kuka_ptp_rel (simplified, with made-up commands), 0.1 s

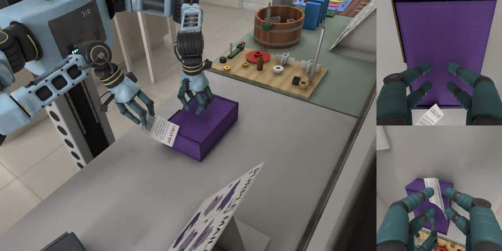R joints 75 53 -72 131 70 -85 -100, 428 -118 961, 34 18 -92, -94 10 -33, 15, tips 19 -15 131, 19 16 131, -19 17 131, -19 -15 131. L joints 81 18 -82 80 -100 94 55, 511 40 912, 1 0 -100, 99 -11 1, 24, tips 19 21 131, 19 -20 131, -19 -20 131, -19 20 131. Torso joints 663. Base. Camera 898 -567 1486, -43 60 -67, 86 51 -8

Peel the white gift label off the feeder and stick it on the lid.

R: PTP_REL {A1 -0.01, A2 0.08, A3 0.02, A4 0.11, A5 0.01, A6 0.01, A7 0.03}
R: GRIP(14.8)
L: PTP_REL {A1 -0.49, A2 0.06, A3 -0.30, A4 0.19, A5 -0.40, A6 -0.50, A7 0.16}
L: GRIP(24.3)
